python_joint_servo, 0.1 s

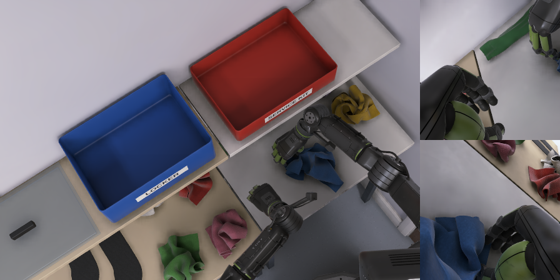R joints 54 11 -36 33 73 -77 -89, 576 -132 16, 0 1 -100, 1 100 1, 28, tips 15 25 124, 21 69 126, 4 69 125, -12 69 121, -28 71 109. L joints 50 23 -75 107 12 -87 75, 481 30 102, 10 0 -100, -100 0 -10, 26, tips 15 -27 124, 21 -67 125, 4 -67 125, -13 -68 122, -27 -70 109. Torso joints 472. Base. Camera 51 321 1932, 36 -13 -92, -55 -83 -10
right.servo_j([0.938, 0.195, -0.621, 0.574, 1.268, -1.336, -1.548])
right.gripper.move(0.028)
right.move_thumb(0.015, 0.025, 0.124)
right.move_index(0.021, 0.069, 0.126)
right.move_middle(0.004, 0.069, 0.125)
right.move_ring(-0.012, 0.069, 0.121)
right.move_little(-0.028, 0.071, 0.109)
left.servo_j([0.868, 0.400, -1.309, 1.871, 0.216, -1.515, 1.312])
left.gripper.move(0.026)
left.move_thumb(0.015, -0.027, 0.124)
left.move_index(0.021, -0.067, 0.125)
left.move_middle(0.004, -0.067, 0.125)
left.move_ring(-0.013, -0.068, 0.122)
left.move_little(-0.027, -0.070, 0.109)
torso.move(0.472)
base.move(0.000, 0.000, 0.000)

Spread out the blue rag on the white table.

right.servo_j([0.942, 0.188, -0.621, 0.552, 1.268, -1.331, -1.561])
right.gripper.move(0.029)
right.move_ring(-0.012, 0.070, 0.121)
left.servo_j([0.868, 0.400, -1.309, 1.870, 0.217, -1.515, 1.312])
left.move_thumb(0.015, -0.026, 0.124)
left.move_middle(0.004, -0.068, 0.125)
left.move_little(-0.027, -0.069, 0.109)
